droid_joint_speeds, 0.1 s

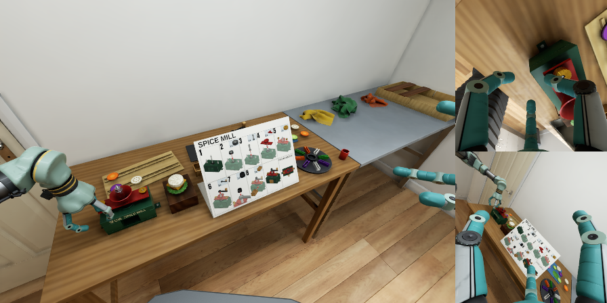R joints 20 45 39 125 -91 101 -143, 360 -291 462, 44 90 -7, 90 -43 10, 142, tips 0 -82 147, 71 41 147, -71 41 147. L joints 45 73 -52 102 -129 99 22, 421 445 117, 5 -9 -99, 88 47 0, 58, tips 0 33 145, 34 -20 147, -34 -20 147. Torso joints 471. Base. Camera 108 5 668, 77 6 -63, 7 -100 0

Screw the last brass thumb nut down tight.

[0.01, 0.00, -0.01, 0.00, -0.01, -0.01, 0.00, 0.00, 0.000, 0.000, 0.000, 0.000, 0.000, 0.000, 0.000, 0.000, 0.000, 0.03, -0.02, -0.01, -0.14, 0.02, 0.01, -0.13, 0.53, 0.000, 0.010, 0.000, 0.000, 0.000, 0.000, 0.000, 0.000, 0.000, 0.000, 0.000, 0.000, 0.00]
